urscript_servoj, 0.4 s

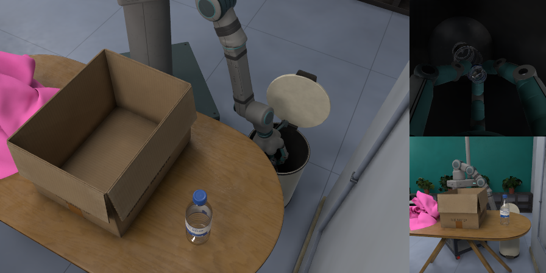R joints -37 115 11 37 -83 -7 128, 488 384 235, 18 28 -94, 98 -15 14, 22, tips 0 -22 179, 17 9 179, -18 10 178. Camera 1235 -194 1582, -56 20 -80, 30 95 4
servoj([-0.6473, 1.9988, 0.1885, 0.6517, -1.4401, -0.1168, 2.2331])
rq_move(225)
set_thumb([0.000, -0.022, 0.179])
set_index([0.017, 0.009, 0.179])
set_middle([-0.018, 0.010, 0.178])

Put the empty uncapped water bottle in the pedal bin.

servoj([-0.6271, 2.0580, 0.1548, 0.6061, -1.5792, -0.1230, 2.3549])
rq_move(245)
set_thumb([0.000, -0.014, 0.175])
set_index([0.010, 0.005, 0.175])
set_middle([-0.008, 0.003, 0.173])
